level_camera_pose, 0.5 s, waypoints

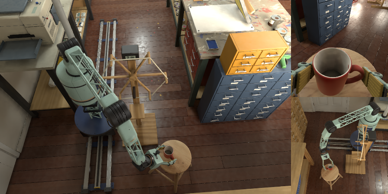R 151 1573 505, 67 63 38, 50 -1 -87, 113. Camera 2117, -2 83 56, 100 3 0
R538893376567563538550499413113

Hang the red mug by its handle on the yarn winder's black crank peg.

R511861403554561558582477447100
